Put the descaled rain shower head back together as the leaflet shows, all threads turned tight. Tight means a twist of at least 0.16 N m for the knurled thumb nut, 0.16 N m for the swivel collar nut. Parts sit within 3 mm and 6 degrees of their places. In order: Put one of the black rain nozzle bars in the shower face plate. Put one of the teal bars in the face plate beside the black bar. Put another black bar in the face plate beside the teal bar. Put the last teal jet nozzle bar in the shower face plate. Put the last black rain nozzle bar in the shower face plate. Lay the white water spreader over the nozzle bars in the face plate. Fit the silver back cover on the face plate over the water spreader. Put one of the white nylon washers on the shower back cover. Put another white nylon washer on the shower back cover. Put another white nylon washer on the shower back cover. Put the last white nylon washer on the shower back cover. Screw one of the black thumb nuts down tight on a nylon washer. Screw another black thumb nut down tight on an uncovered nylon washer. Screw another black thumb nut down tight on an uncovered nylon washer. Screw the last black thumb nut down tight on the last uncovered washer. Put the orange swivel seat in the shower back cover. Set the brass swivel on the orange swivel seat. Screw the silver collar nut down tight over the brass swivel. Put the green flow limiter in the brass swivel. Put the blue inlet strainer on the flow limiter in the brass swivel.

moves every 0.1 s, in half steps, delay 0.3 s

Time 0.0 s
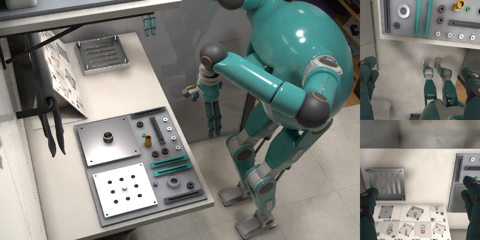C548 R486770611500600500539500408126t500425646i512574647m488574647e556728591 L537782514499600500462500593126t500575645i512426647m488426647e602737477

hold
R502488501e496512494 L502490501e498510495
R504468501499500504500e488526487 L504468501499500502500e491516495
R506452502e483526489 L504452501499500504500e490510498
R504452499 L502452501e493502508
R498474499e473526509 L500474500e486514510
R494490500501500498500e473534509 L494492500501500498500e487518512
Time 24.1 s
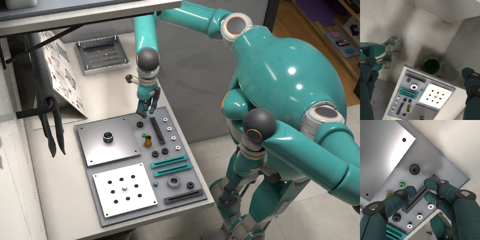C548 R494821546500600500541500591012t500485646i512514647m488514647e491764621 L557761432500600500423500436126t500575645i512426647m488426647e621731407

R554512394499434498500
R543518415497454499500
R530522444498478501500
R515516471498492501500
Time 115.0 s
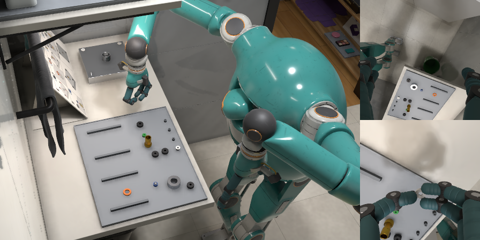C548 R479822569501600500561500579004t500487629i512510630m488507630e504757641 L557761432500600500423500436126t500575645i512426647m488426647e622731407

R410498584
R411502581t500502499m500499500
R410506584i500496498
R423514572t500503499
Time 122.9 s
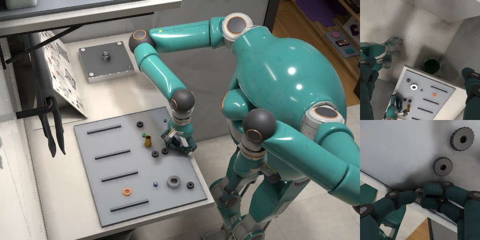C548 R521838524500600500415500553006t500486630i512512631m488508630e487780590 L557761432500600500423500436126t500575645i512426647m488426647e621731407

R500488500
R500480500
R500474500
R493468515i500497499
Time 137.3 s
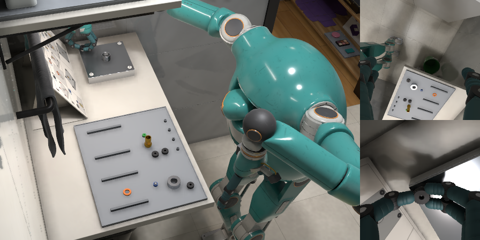C548 R425832641500600500596500473012t500485630i512514630m488514630e499765636 L557761432500600500423500436126t500575645i512426647m488426647e621731407

R503500501500618500500
R502500499500618500500
R502500499500618500500
R502500499500618500500
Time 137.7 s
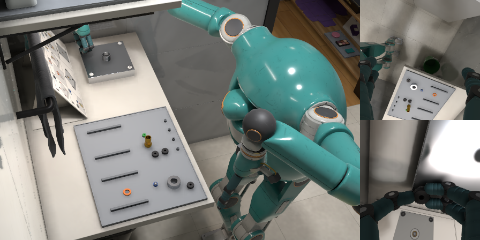C548 R426832642499600500551500414012t500485630i512514630m488514630e500764637 L557761432500600500423500436126t500575645i512426647m488426647e621731407

R501502497500618500500
R501502497501618502500
R501500497501618502500
R501500497500610500500
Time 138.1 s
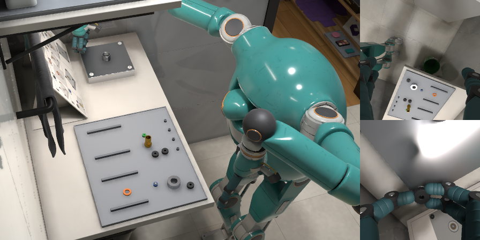C548 R426832642500600500468500405012t500485630i512514630m488514630e500764636 L557761432500600500423500436126t500575645i512426647m488426647e621731407

R501500497500570500500
hold
hold
hold
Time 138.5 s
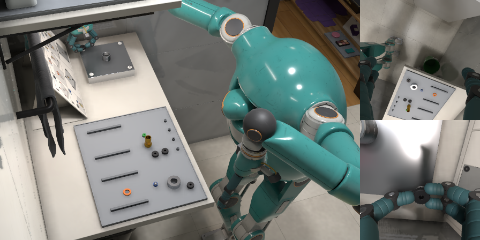C548 R426832642500600500408500462012t500485630i512514630m488514630e500763637 L557761432500600500423500436126t500575645i512426647m488426647e621731407

R499500498500498500500t500504498i500497499m500497499
R499500498500496500500t500501500i500499500m500499500
R499500498500496500500t500498500i500501500m500501500
R499502498500494500500t500497500i500503500m500503500
R499502498500490500500t500496499i500504499m500504499
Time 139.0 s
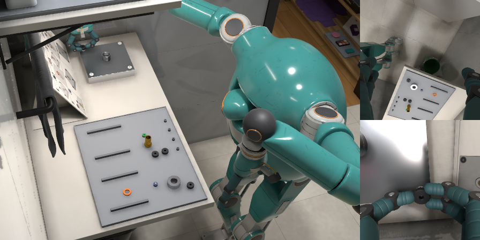C548 R426832642500600500404500472013t500484630i512514630m488514630e500763637 L557761432500600500423500436126t500575645i512426647m488426647e621731407

R500500500500480500500i500504500m500504500
R501500502500444500500t500498500m500503500
R499500503500406500500
R499500503500386500500i500501500
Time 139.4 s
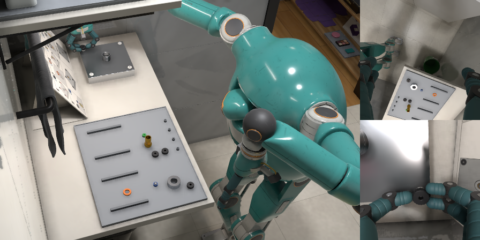C548 R426832641500600500405500468019t500481630i512517630m488517630e500763637 L557761432500600500423500436126t500575645i512426647m488426647e621731407

R499500503500380500500
R498500501499382498500
R498500501499380498500
R497500499500380500500
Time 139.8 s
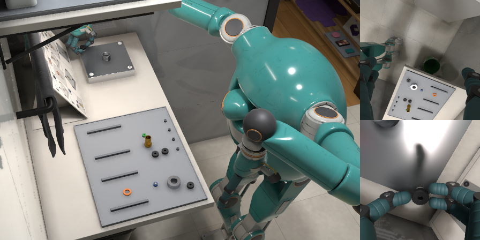C548 R426832642500600500440500420023t500479630i512519630m488520630e500764637 L557761432500600500423500436126t500575645i512426647m488426647e621731407

R498500501500380500500
R497500499500382500500
R497500499500382500500
R499500498500380500500
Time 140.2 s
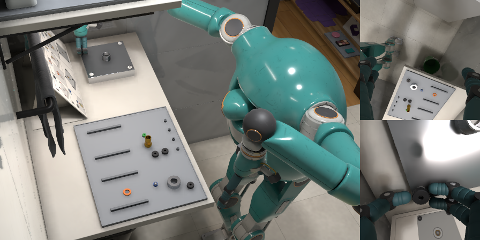C548 R426832642500600500534500406024t500479630i512520630m488520630e500765636 L557761432500600500423500436126t500575645i512426647m488426647e621731407

R499500498499380498500
R499500498499380498500
R499500498500380500500
R502500499500380500500
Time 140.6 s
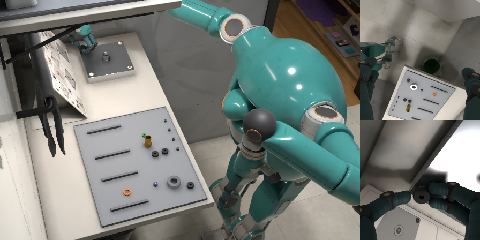C548 R425832641500600500590500456024t500479630i512520630m488520630e500765636 L557761432500600500423500436126t500575645i512426647m488426647e621731407

R502500499500382500500
R502500499500382500500
R500500500500380500500
R500500500500380500500
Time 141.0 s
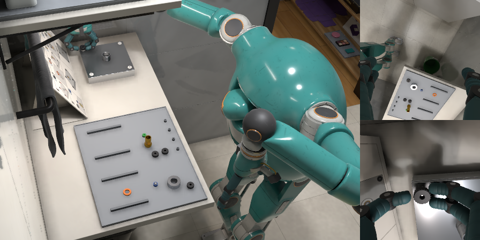C548 R426832641500600500591500542024t500479630i512520630m488520630e500766636 L557761432500600500423500436126t500575645i512426647m488426647e621731407

R502500499499380498500
R502500499499380498500
R502500499500380500500
R503500501500382500500
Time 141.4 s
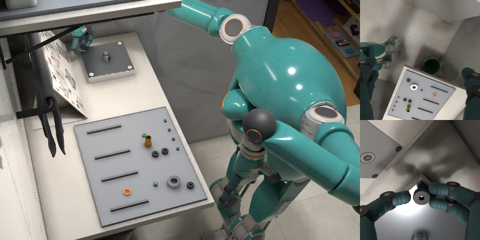C548 R426832641500600500526500596024t500479630i512520630m488520630e500766636 L557761432500600500423500436126t500575645i512426647m488426647e621731407

R501500502500382500500
R501500502499380498500
R500500500499388498500
R500500500500430500500
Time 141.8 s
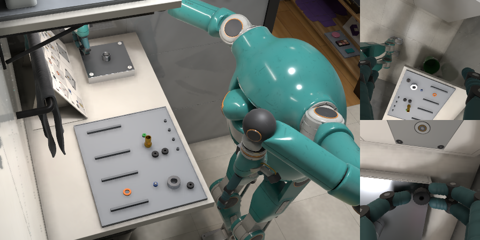C548 R426832641500600500434500575024t500479630i512520630m488520630e501766637 L557761432500600500423500436126t500575645i512426647m488426647e621731407

R500500500500474500500
hold
hold
R500500500500502500500t500505500i500496500m500496500
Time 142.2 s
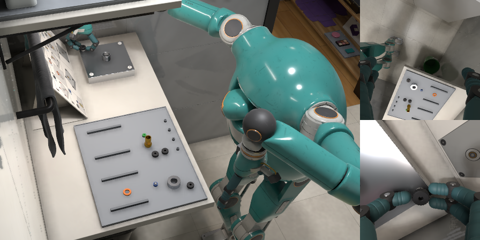C548 R426832641500600500402500522024t500479630i512520630m488520630e501766637 L557761432500600500423500436126t500575645i512426647m488426647e621731407

R501500502500504500500t500506500i500495500m500495500
R501500502500506500500
R501500502500512500500t500499499i500495500m500495500
R500500500500552500500t500499499i500499500m500499500
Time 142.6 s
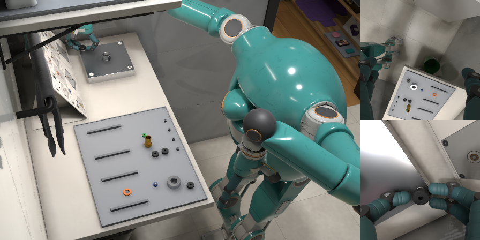C548 R426832641500600500402500520022t500480630i512519630m488519630e501766637 L557761432500600500423500436126t500575645i512426647m488426647e621731407

R500500500500594500500t500503498i500498499m500498499e499492498
R500502500500616500500t500507496i500496497m500496497
R499500498501620502500t500508496i500494497m500494497
R497500499501622502500
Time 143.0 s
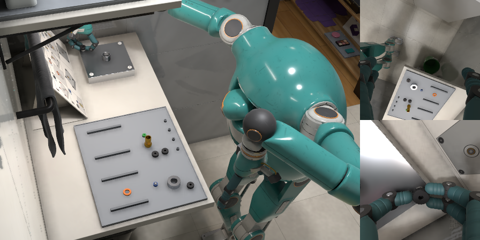C548 R426832641500600500407500537017t500481630i512515631m488515631e501766637 L557761432500600500423500436126t500575645i512426647m488426647e621731407

R498498501500622500500t500507497i500494498m500494498
R498498501500620500500
R498500501501618502500i500494498m500494498
R498500501501620502500t500508496
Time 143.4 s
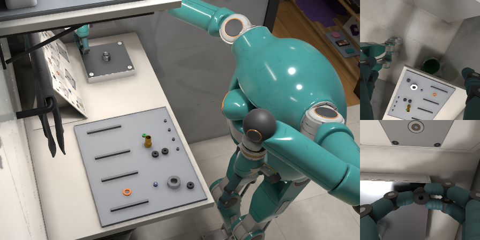C548 R426832641500600500480500598012t500484628i512513630m488514630e500765637 L557761432500600500423500436126t500575645i512426647m488426647e621731407

R498500501500622500500i500493497
R498500501500620500500
R499500503500620500500
R499500503500620500500
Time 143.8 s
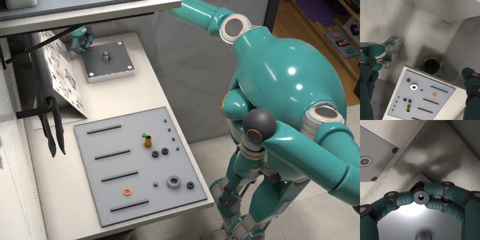C548 R426832641500600500563500578012t500485629i512513630m488513630e500765636 L557761432500600500423500436126t500575645i512426647m488426647e621731407

R499500503500622500500
R501500502501620502500
R501500502501620502500
R501500502500620500500
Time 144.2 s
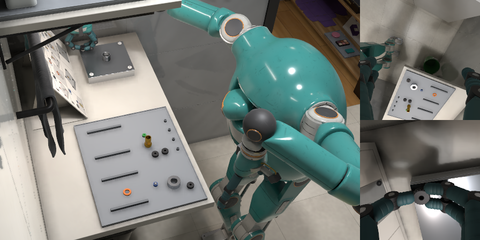C548 R426832641500600500599500511011t500485629i512513630m488513630e500765636 L557761432500600500423500436126t500575645i512426647m488426647e621731407

R501500502500620500500
R501500502500620500500
R503500501500620500500
R503500501500620500500
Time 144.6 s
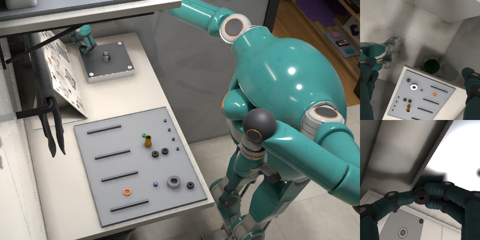C548 R426832642500600500571500430011t500485629i512513630m488513630e500765636 L557761432500600500423500436126t500575645i512426647m488426647e621731407

R503502501500620500500
R502500499502620499500
R502500499502622499500
R502502499501620502500
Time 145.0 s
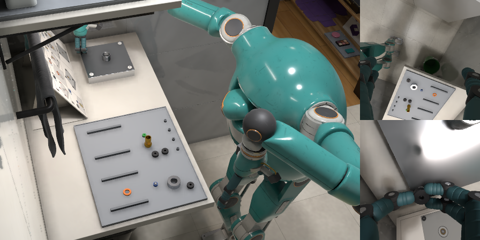C548 R426832642500600500491500400011t500485629i512513630m488513630e500764637 L557761432500600500423500436126t500575645i512426647m488426647e621731407

R500500500501614502500
R500500500500572500500
R500500500500526500500
hold
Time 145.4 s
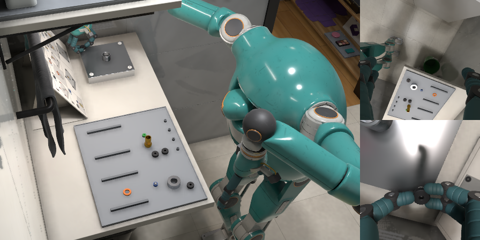C548 R426832642500600500417500444011t500485629i512513630m488513630e500764637 L557761432500600500423500436126t500575645i512426647m488426647e621731407

hold
R501500502500498500500t500505497i500495497m500496498
R501500502500496500500t500502499i500498499m500498499
R500500500500496500500t500499500i500501500m500501500
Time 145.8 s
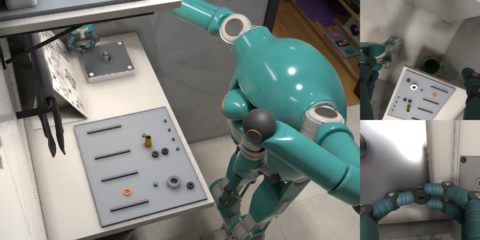C548 R426832642500600500404500473011t500485629i512513630m488513630e501764637 L557761432500600500423500436126t500575645i512426647m488426647e621731407

R500500500500496500500t500498500i500502500m500502500
R500502500500496500500t500497500i500503500m500503500
R500502500500494500500t500496500i500504500m500504500
R500500500499490498500t500496500i500505500m500505500
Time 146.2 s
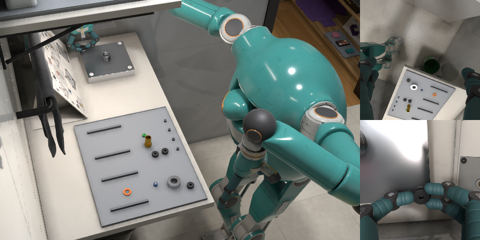C548 R426832642500600500404500471013t500484629i512514631m488514631e501764637 L557761432500600500423500436126t500575645i512426647m488426647e621731407

R500500500499480498500t500498500
R498500501500444500500i500502500m500502500
R498500501500406500500
R498500501500386500500e499494498
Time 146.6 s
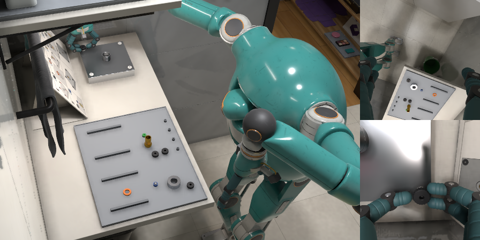C548 R427833642500600500406500466021t500480629i512518631m488518631e500764637 L557761432500600500423500436126t500575645i512426647m488426647e621731407

R498500501499380498500
R498498501499382498500
R500502500499382498500
R498500501500380500500
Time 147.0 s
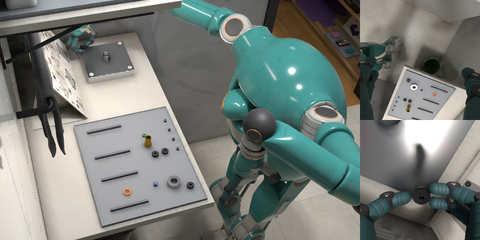C548 R426833642500600500441500419024t500479629i512520631m488520631e500764637 L557761432500600500423500436126t500575645i512426647m488426647e622731407

R498500501500380500500
R497500499499382498500
R499500498499382498500
R499500498500380500500
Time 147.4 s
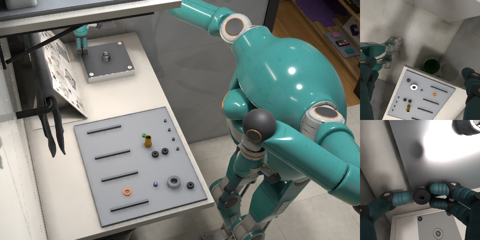C548 R426832642500600500535500406024t500479629i512520631m488520631e500764636 L557761432500600500423500436126t500575645i512426647m488426647e622731407

R500500500500380500500
R499500498500382500500
R499500498499380498500
R499500498499382498500
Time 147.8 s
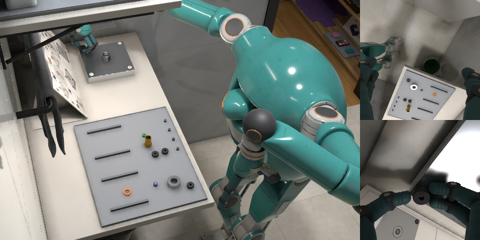C548 R426833642500600500590500457024t500479629i512520631m488520631e500765636 L557761432500600500423500436126t500575645i512426647m488426647e622731407

R501500497499382498500
R502500499500380500500
R502500499500380500500
R502500499500380500500
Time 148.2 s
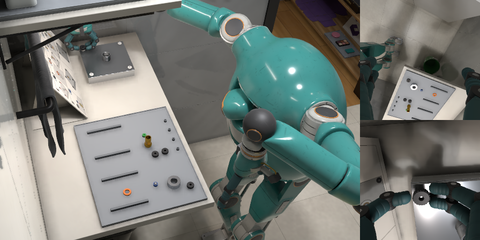C548 R425832641500600500586500551024t500479629i512520631m488520631e500765636 L557761432500600500423500436126t500575645i512426647m488426647e622731407

R502500499499380498500
R503500501499382498500
R502500499499382498500
R501500502500382500500
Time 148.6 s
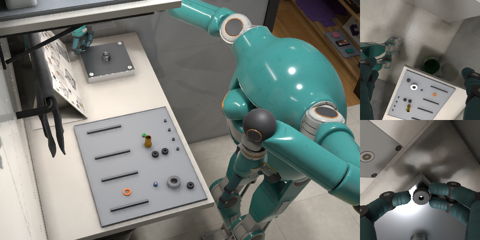C548 R426833641500600500525500597024t500479629i512520631m488520631e500765637 L557761432500600500423500436126t500575645i512426647m488426647e622731407

R501500502500382500500
R501500502499382498500
R502500499499388498500
R500500500499428498500
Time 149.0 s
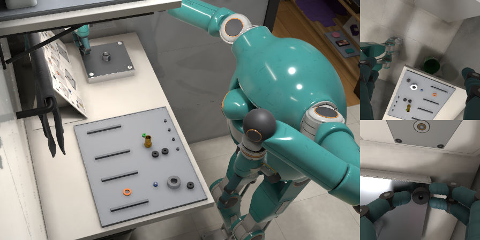C548 R426833641500600500434500575024t500479629i512520631m488520631e501765637 L557761432500600500423500436126t500575645i512426647m488426647e622731407

R501500502500474500500
hold
hold
R500500500500502500500t500505500i500496500m500496500
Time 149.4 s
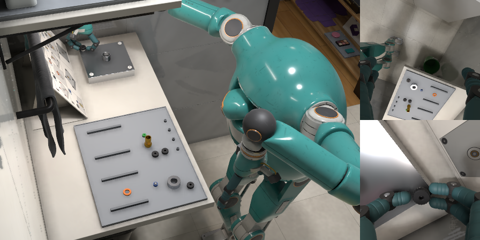C548 R427832642500600500402500522024t500479629i512520631m488520631e501766637 L557761432500600500423500436126t500575645i512426647m488426647e622731407

R500500500500504500500t500506500i500495500m500495500
R500500500500506500500i500495500m500495500
R500500500500512500500t500498500i500495500m500495500
R499500498500552500500t500498500i500499500m500499500
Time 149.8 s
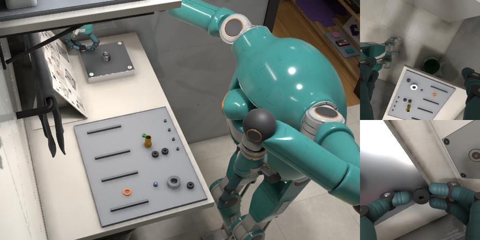C548 R427833642500600500402500521020t500481629i512519631m488518631e501766637 L557761432500600500423500436126t500575645i512426647m488426647e622731407

R499500498500594500500t500502498i500498498m500498498
R499500498501616502500t500506497i500496497m500496497
R500500500501620502500t500508496i500494497m500494497
R500500500501622502500t500506497
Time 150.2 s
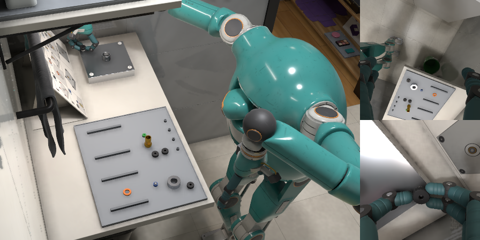C548 R426833641500600500411500546017t500482629i512515631m488515631e501766637 L557761432500600500423500436126t500575645i512426647m488426647e622731407

R498500501500622500500t500507497i500494498m500493498
R498498501500620500500
R498498501501618502500
R498500501501620502500i500494497m500494497
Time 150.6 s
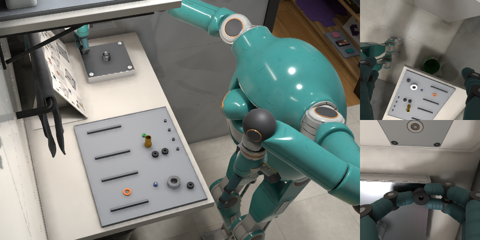C548 R426833641500600500480500598012t500484628i512514630m488514630e500766637 L557761432500600500423500436126t500575645i512426647m488426647e622731407

R498500501501620502500
R498500501500620500500
R498500501500620500500
R499500503501620502500e500492500
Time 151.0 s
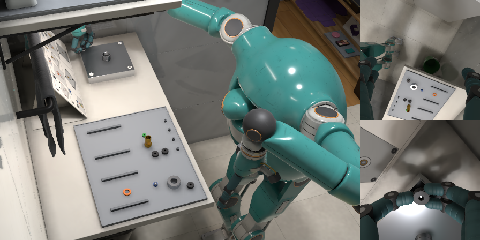C548 R426833641500600500563500577012t500484629i512513630m488513630e500766636 L557761432500600500423500436126t500575645i512426647m488426647e622731407

R501500502501620502500
R501500502500620500500
R501500502500620500500
R501500502501622502500
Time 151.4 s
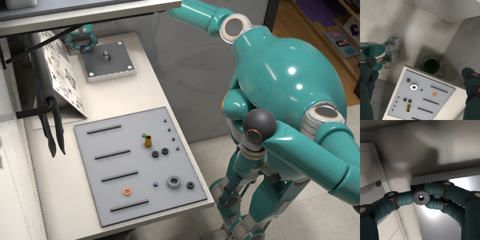C548 R426833642500600500599500511012t500485629i512513630m488514630e500765636 L557761432500600500423500436126t500575645i512426647m488426647e622731407

R501500502501622502500
R501500502500620500500
R501500502500620500500
R503500501500620500500
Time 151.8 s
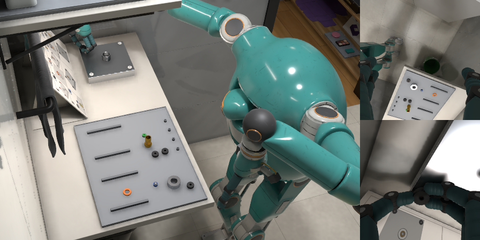C548 R426833642500600500563500423012t500485629i512513630m488513630e500765636 L557761432500600500423500436126t500575645i512426647m488426647e622731407

R502500499500620500500
R502500499500622500500
R502500499501622502500
R502500499501622502500
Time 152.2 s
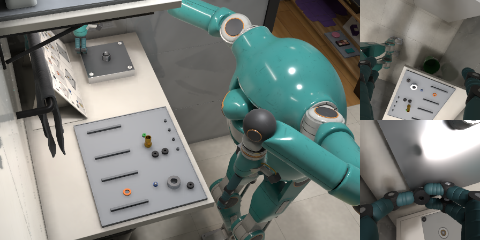C548 R426833642500600500491500400012t500485629i512513630m488513630e500764636 L557761432500600500423500436126t500575645i512426647m488426647e622731407

R502500499500612500500
R500500500500570500500
R500500500500528500500
hold
